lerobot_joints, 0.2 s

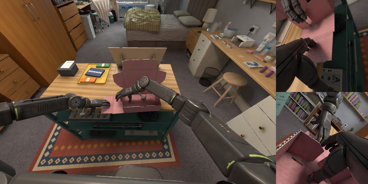R joints 59 6 -73 54 109 -54 -72, 522 123 850, -5 30 -95, -12 94 31, 72, tips 13 -3 104, 18 81 105, 3 82 106, -11 82 103, -23 82 89. L joints 75 67 -110 100 93 -25 -26, 462 281 801, -3 4 -100, -63 77 5, 81, tips 13 31 89, 18 -110 89, 5 -113 88, -11 -111 88, -26 -106 69. Torso joints 733. Base. Camera 128 6 1401, 65 3 -76, 5 -100 0
{"right_j1.pos": 59.0, "right_j2.pos": 5.6, "right_j3.pos": -72.8, "right_j4.pos": 54.4, "right_j5.pos": 109.1, "right_j6.pos": -54.4, "right_j7.pos": -71.8, "right_grip.pos": 90, "right_thumb_x.pos": 12.9, "right_thumb_y.pos": -3.2, "right_thumb_z.pos": 104.4, "right_index_x.pos": 17.7, "right_index_y.pos": 81.5, "right_index_z.pos": 105.3, "right_middle_x.pos": 3.1, "right_middle_y.pos": 82.1, "right_middle_z.pos": 105.6, "right_ring_x.pos": -10.6, "right_ring_y.pos": 82.3, "right_ring_z.pos": 102.5, "right_little_x.pos": -23.2, "right_little_y.pos": 82.1, "right_little_z.pos": 88.8, "left_j1.pos": 74.7, "left_j2.pos": 66.9, "left_j3.pos": -110.4, "left_j4.pos": 99.9, "left_j5.pos": 93.0, "left_j6.pos": -25.0, "left_j7.pos": -26.0, "left_grip.pos": 100, "left_thumb_x.pos": 12.6, "left_thumb_y.pos": 31.2, "left_thumb_z.pos": 88.8, "left_index_x.pos": 17.9, "left_index_y.pos": -110.5, "left_index_z.pos": 89.2, "left_middle_x.pos": 4.5, "left_middle_y.pos": -113.1, "left_middle_z.pos": 88.4, "left_ring_x.pos": -10.7, "left_ring_y.pos": -111.5, "left_ring_z.pos": 87.8, "left_little_x.pos": -26.0, "left_little_y.pos": -105.7, "left_little_z.pos": 69.1, "t1.pos": 733.3, "forward.pos": 0.0, "left.pos": 0.0, "turn_left.pos": 0.0}

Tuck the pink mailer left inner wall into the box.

{"right_j1.pos": 57.3, "right_j2.pos": 6.3, "right_j3.pos": -72.1, "right_j4.pos": 52.7, "right_j5.pos": 109.6, "right_j6.pos": -54.7, "right_j7.pos": -75.6, "right_grip.pos": 90, "right_thumb_x.pos": 13.0, "right_thumb_y.pos": -3.2, "right_thumb_z.pos": 104.5, "right_index_x.pos": 17.8, "right_index_y.pos": 81.9, "right_index_z.pos": 105.3, "right_middle_x.pos": 3.5, "right_middle_y.pos": 82.9, "right_middle_z.pos": 105.0, "right_ring_x.pos": -10.6, "right_ring_y.pos": 83.0, "right_ring_z.pos": 102.4, "right_little_x.pos": -23.2, "right_little_y.pos": 81.9, "right_little_z.pos": 89.2, "left_j1.pos": 75.0, "left_j2.pos": 65.5, "left_j3.pos": -111.1, "left_j4.pos": 98.7, "left_j5.pos": 91.9, "left_j6.pos": -26.6, "left_j7.pos": -24.1, "left_grip.pos": 100, "left_thumb_x.pos": 12.7, "left_thumb_y.pos": 31.1, "left_thumb_z.pos": 88.9, "left_index_x.pos": 17.2, "left_index_y.pos": -109.0, "left_index_z.pos": 90.1, "left_middle_x.pos": 1.5, "left_middle_y.pos": -106.1, "left_middle_z.pos": 94.4, "left_ring_x.pos": -10.7, "left_ring_y.pos": -111.6, "left_ring_z.pos": 87.7, "left_little_x.pos": -25.6, "left_little_y.pos": -105.7, "left_little_z.pos": 68.5, "t1.pos": 732.9, "forward.pos": 0.0, "left.pos": 0.0, "turn_left.pos": 0.0}
